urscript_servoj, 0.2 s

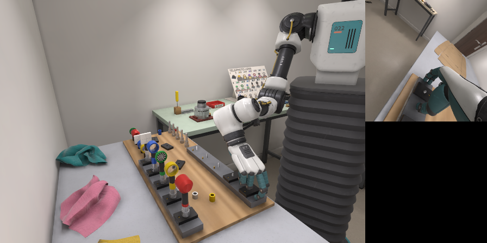R joints 29 4 74 35 -85 -59, 542 -166 50, 0 0 -100, 49 87 0, 57, tips 15 9 125, 24 82 126, 6 81 125, -10 41 65, -21 39 59. Torso joints 442. Base. Camera 1088 -24 459, -77 -54 -34, -56 83 -4
servoj([0.5016, 0.0644, 1.2995, 0.6167, -1.4751, -1.0327])
rq_move(103)
set_thumb([0.015, 0.009, 0.125])
set_index([0.024, 0.082, 0.126])
set_middle([0.006, 0.081, 0.125])
set_ring([-0.010, 0.041, 0.065])
set_little([-0.021, 0.039, 0.059])
set_torso([0.442])
set_base([0.000, 0.000, 0.0000])

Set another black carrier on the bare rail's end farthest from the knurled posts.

servoj([0.4995, 0.0707, 1.3546, 0.6204, -1.5174, -1.0039])
rq_move(102)
set_thumb([0.015, 0.010, 0.125])
set_little([-0.021, 0.039, 0.060])
